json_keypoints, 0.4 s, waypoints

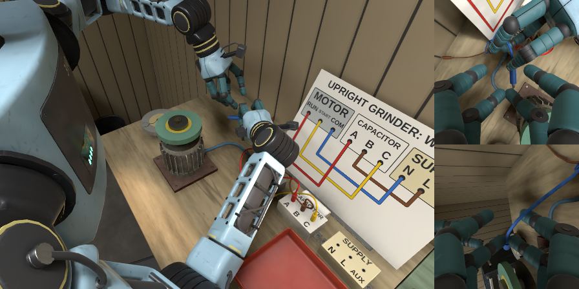R 466 157 986, 16 90 -41, -5 -41 -91, 30, tips 19 -23 131, 19 23 131, -19 9 128, -19 -8 128. L 434 191 1033, 34 -30 -89, -69 -72 -2, 44, tips 19 28 131, 19 -31 131, -19 -8 132, -19 5 133. Base. Camera 216 -342 1453, 22 66 -72, 95 -33 -2
{"right": {"points": [447.5, 49.8, 1035.8, 467.7, 167.6, 1008.7, 465.2, 147.1, 963.4], "thumb": [18.6, -22.9, 131.0], "index": [18.6, 23.0, 131.4], "middle": [-18.6, 9.2, 127.5], "ring": [-18.6, -8.3, 127.6]}, "left": {"points": [393.1, 227.4, 1139.7, 411.7, 168.1, 1032.2, 455.6, 214.0, 1033.2], "thumb": [18.7, 28.3, 131.1], "index": [18.6, -31.4, 131.2], "middle": [-18.6, -8.1, 132.3], "ring": [-18.6, 4.9, 132.9]}, "base": [0.0, 0.0, 0.000]}

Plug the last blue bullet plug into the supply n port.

{"right": {"points": [442.3, -4.9, 1062.1, 483.5, 104.5, 1025.2, 491.7, 76.7, 985.1], "thumb": [18.6, -22.7, 131.0], "index": [18.6, 23.3, 131.3], "middle": [-18.6, -5.0, 119.8], "ring": [-18.6, 5.8, 119.9]}, "left": {"points": [434.5, 251.6, 1137.0, 441.5, 211.8, 1020.7, 489.9, 237.6, 1027.9], "thumb": [18.7, 26.2, 131.1], "index": [18.6, -25.8, 131.1], "middle": [-18.6, -25.1, 131.3], "ring": [-18.6, 25.9, 130.9]}, "base": [-0.1, -0.2, 0.000]}
